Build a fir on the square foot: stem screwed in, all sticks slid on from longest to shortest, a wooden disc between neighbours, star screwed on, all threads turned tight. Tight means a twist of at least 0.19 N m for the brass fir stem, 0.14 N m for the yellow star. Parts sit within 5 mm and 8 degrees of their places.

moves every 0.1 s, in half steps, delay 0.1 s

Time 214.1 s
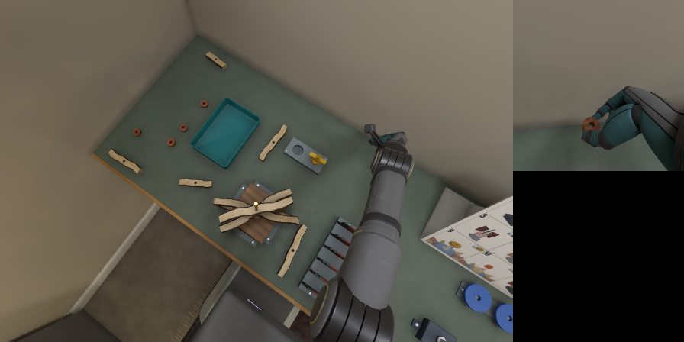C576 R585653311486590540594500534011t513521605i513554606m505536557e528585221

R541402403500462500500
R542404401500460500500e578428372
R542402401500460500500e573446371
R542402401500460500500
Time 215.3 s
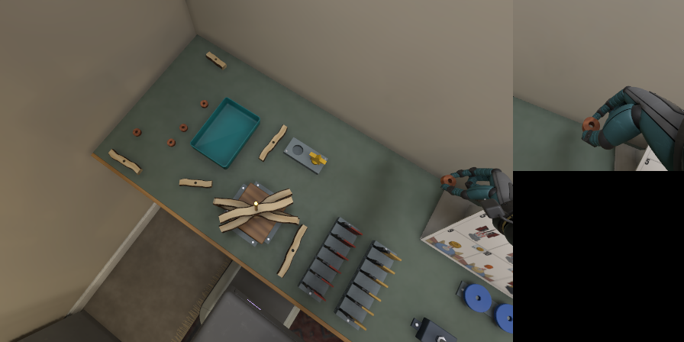C576 R600618275469591529568500573011t513521605i513554606m505536557e549564181

hold
hold
hold
B499502500
B498509500
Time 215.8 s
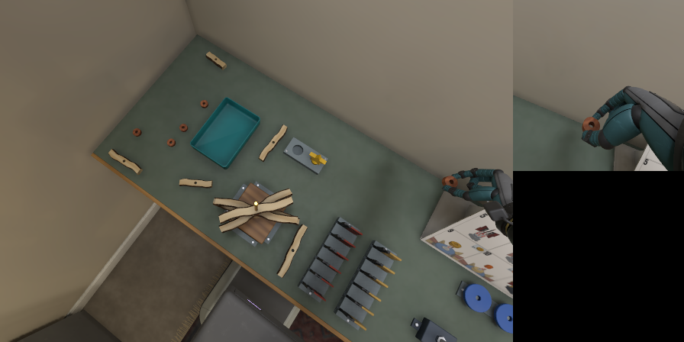C576 R600617274469591528567500574011t513521605i513554606m505536557e550564180

B496519500
R496502502 B493531501
B490541501
B488549501
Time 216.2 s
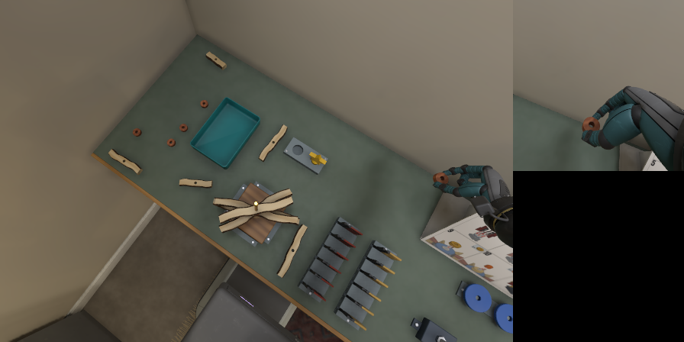C576 R594618277469591528567500574011t513521605i513554606m505536557e543564183

B487556501
B486562501
B484565501
B483568501
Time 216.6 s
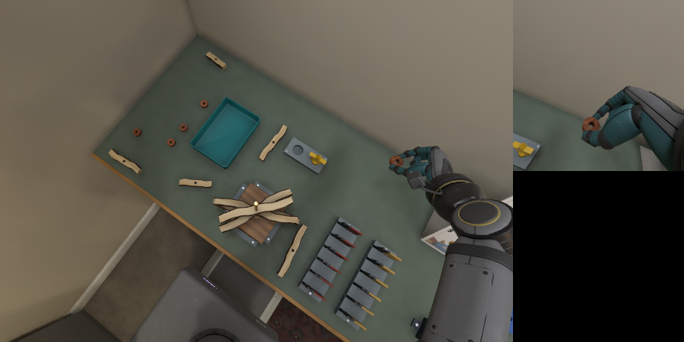C576 R571618286469591528567500574011t513521605i513554606m505536557e522565191

B484569501
B484568501
B485565501
B486560501
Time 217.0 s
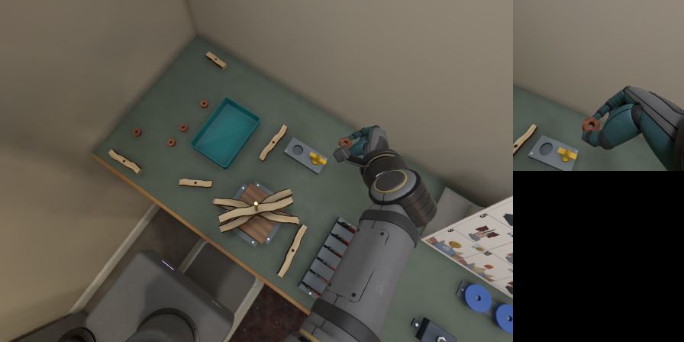C576 R543617297469591528567500574011t513521605i513554606m505536557e495565202

B488553500
B489545500
B491536501
B494526501
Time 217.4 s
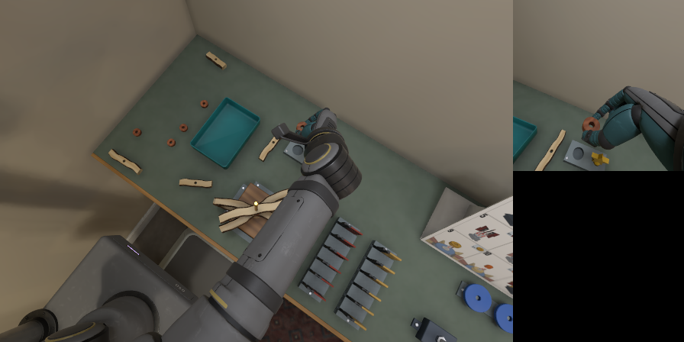C576 R522617306469591528567500574011t513521605i513554606m505536557e474565210

B497515500
hold
hold
hold
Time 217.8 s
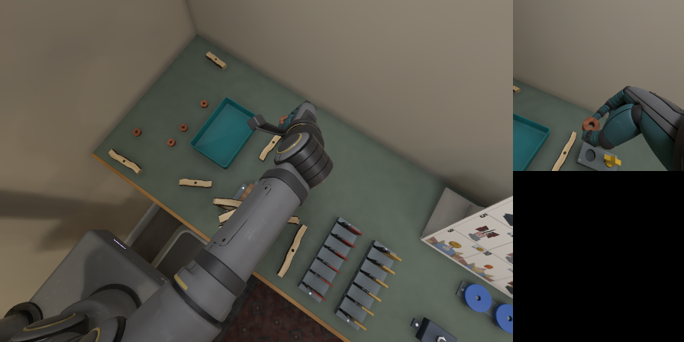C576 R515617309469591528567500575011t513521605i513554606m505536557e467565213

hold
R502488482500494500500
R506472461500486500500
R510450433502478501500
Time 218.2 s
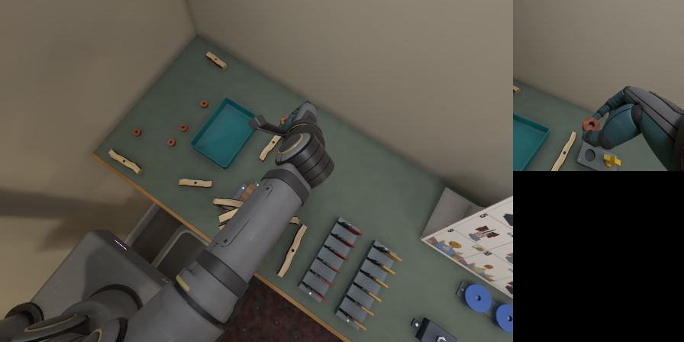C576 R515617308469591528566500575011t513521605i513554606m505536557e467565213

R511432412502468501500
R512418396502462501500
R513410384499458502500
R513404380499456502500
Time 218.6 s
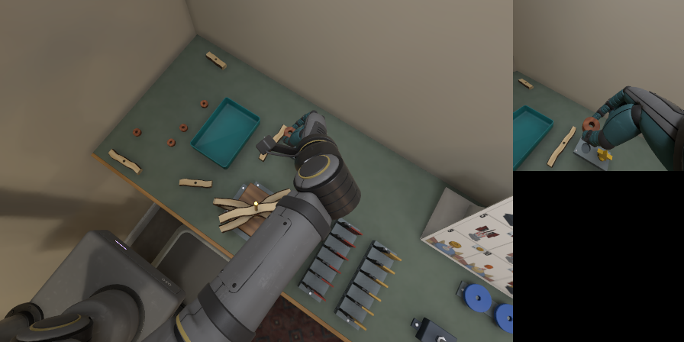C576 R516608297465591524555499583011t513521605i513554606m505536557e467564205

R510406378499456502500
R492428376501458503500
R469456375501464503500
R447494390501474503500
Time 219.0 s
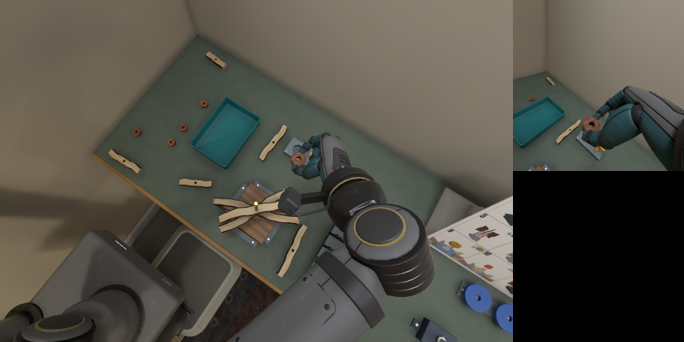C576 R516594278461591516536499593011t513521605i513554606m505536557e467563199

R434524410
R440538438e429448445
R455536459e440460464
R474526478t501506499e457472482
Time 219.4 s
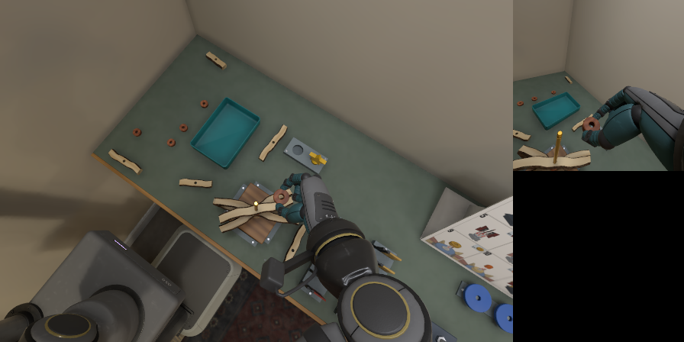C576 R507594263459591512525499597011t513521605i513554606m505536557e459557188

Re470480495
R498508496
hold
hold
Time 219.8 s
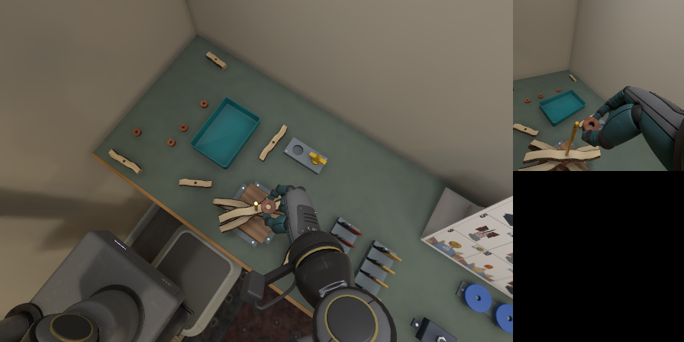C576 R503597260459590511525499597011t514521605i513554606m505536557e456555185

hold
hold
hold
R504500500
hold
R506498502
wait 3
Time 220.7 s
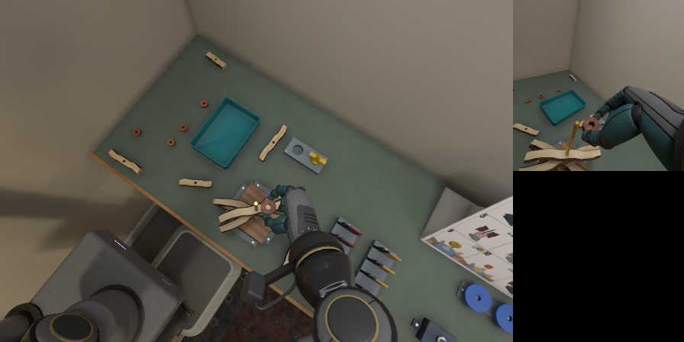C576 R503597260458590511525499597011t514521605i513554606m505536557e456555185

R496502502
R487502506
R477504509
R476506511
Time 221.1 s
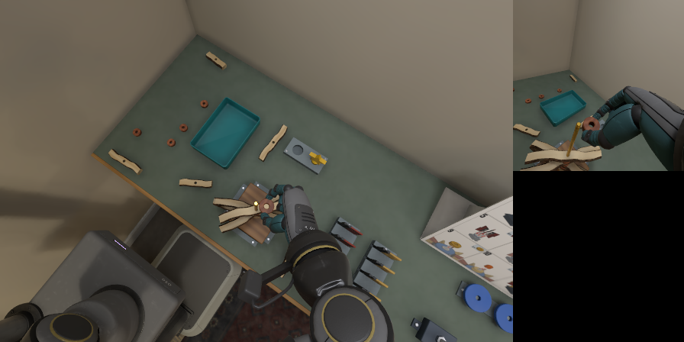C576 R502597261458590511525499597011t514521605i513554606m505536557e456554185

R480508509
R488508507
R495512504
R501512503
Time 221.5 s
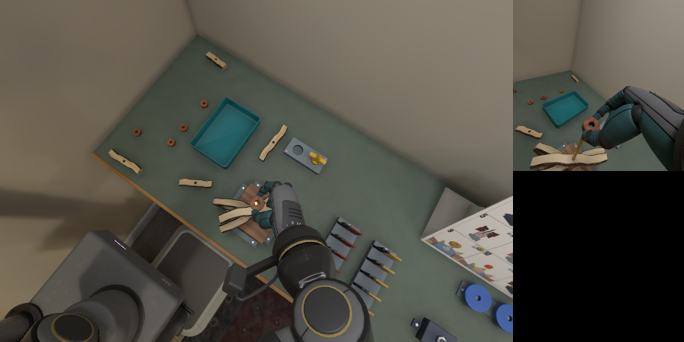C576 R498598262459590511525499597011t514521605i513554606m505536557e453553185

R502514501
R504512500
hold
hold
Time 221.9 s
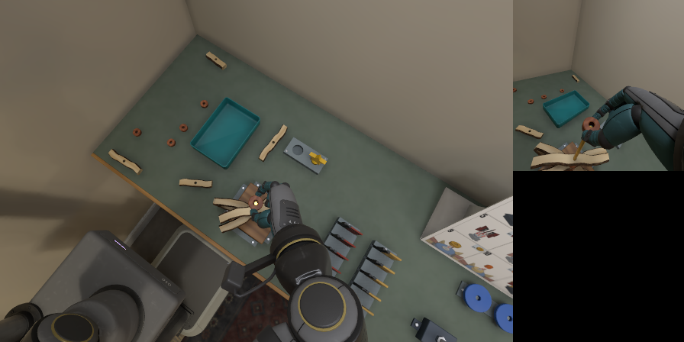C576 R498599262458590511525499597011t514521605i513554606m505536557e453553185

R504504500
hold
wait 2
R504508500
R504514500
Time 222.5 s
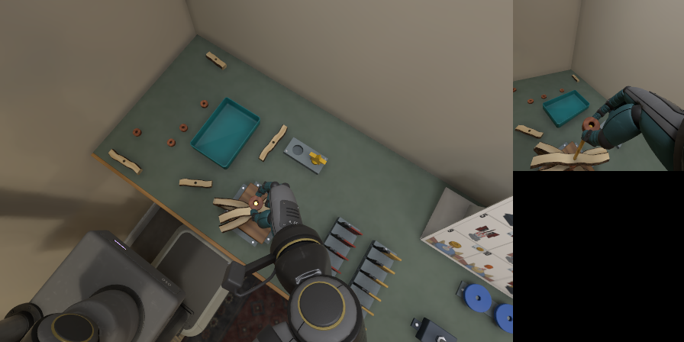C576 R498600262458590511525499597011t514521605i513554606m505536557e453553185

R504518500
R504520500
hold
hold
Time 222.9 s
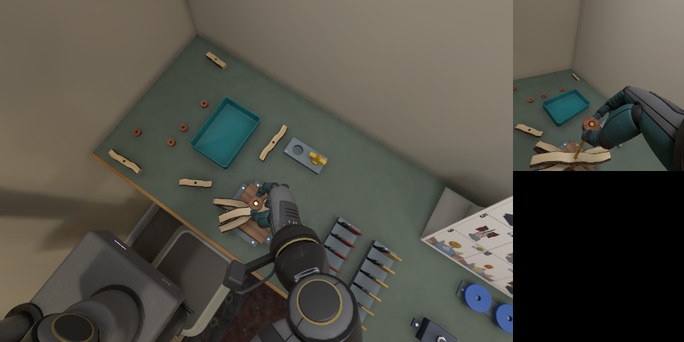C576 R498602262458590511525499597011t514521605i513554606m505536557e453553185

hold
hold
hold
R504518500
R504536500
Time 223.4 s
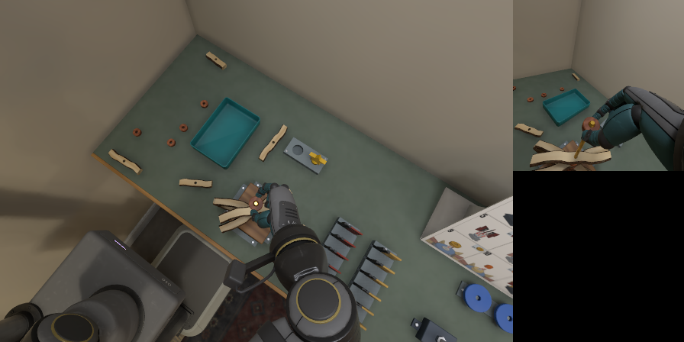C576 R498603262458590511525499597011t514521605i513554606m505536557e453553184

R504562500
R504580500
R504598500
R504608500
